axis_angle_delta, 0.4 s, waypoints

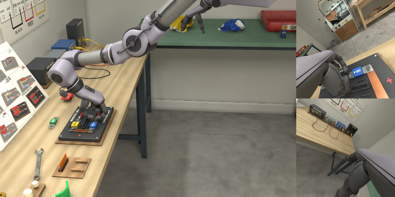R 408 -474 184, 0 0 -100, 100 0 0, 96, tips 15 -12 123, 26 105 124, 5 106 125, -16 106 122, -40 102 103. L 456 318 38, 0 0 -100, 80 60 0, 2, tips 16 -34 107, 22 -57 109, 5 -45 63, -12 -43 56, -28 -40 51. Base. Camera -304 1189 704, 46 -76 -46, -86 -50 -3

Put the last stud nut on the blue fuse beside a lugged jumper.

right position: -0.1 0.0 0.0
left position: 0.2 0.3 -0.1; rotation: 0.00 0.00 1.00 53.1; gripper: 0.4; thumb: 0.0 0.2 0.1; index: 0.0 -0.2 0.0; middle: 0.0 0.1 0.7; ring: 0.0 0.2 0.7; little: 0.0 0.2 0.5
base: 0.0 0.0 0.0
